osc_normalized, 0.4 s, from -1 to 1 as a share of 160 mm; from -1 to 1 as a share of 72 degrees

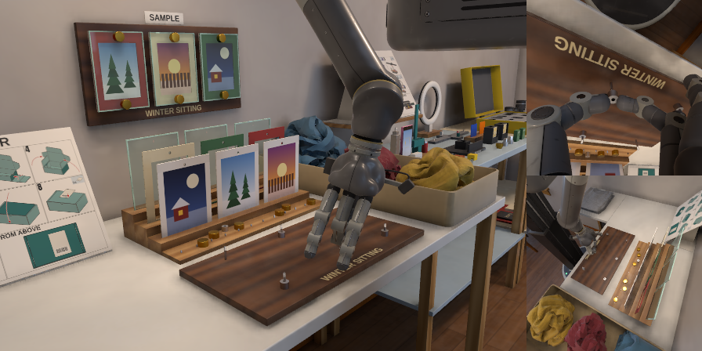R 306 -103 56, 19 13 -97, -13 99 10, 7, tips 0 -18 158, 30 103 172, 0 13 160, -30 103 172. Camera 16 666 401, 50 -83 -25, -86 -51 -3

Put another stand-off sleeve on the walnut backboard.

[-0.004, -0.002, -0.149, 0.000, 0.000, 0.000, 1.00, 0.000, 0.000, 0.000, 0.000, 0.000, 0.000, 0.000, 0.000, 0.000, 0.000, 0.000, 0.000]
